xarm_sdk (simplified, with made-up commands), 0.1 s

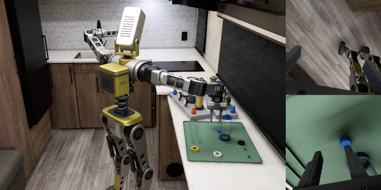R 311 -497 69, -18 -13 -97, 61 -79 0, 39. L 359 395 296, 0 0 -100, 0 -100 0, 110. Base. Camera -1020 -1314 862, 62 69 -38, 74 -67 -1
right.set_servo_cartesian([310.7, -496.8, 68.9, -179.8, 13.0, 37.8])
right.set_gripper_position(302)
left.set_servo_cartesian([358.7, 395.3, 295.6, -180.0, 0.0, 0.0])
left.set_gripper_position(850)
base.move(0.0, 0.0, 0.0)

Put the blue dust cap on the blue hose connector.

right.set_servo_cartesian([312.4, -523.3, 59.0, -180.1, 13.7, 38.0])
left.set_servo_cartesian([358.8, 395.4, 295.4, -180.0, 0.0, 0.0])
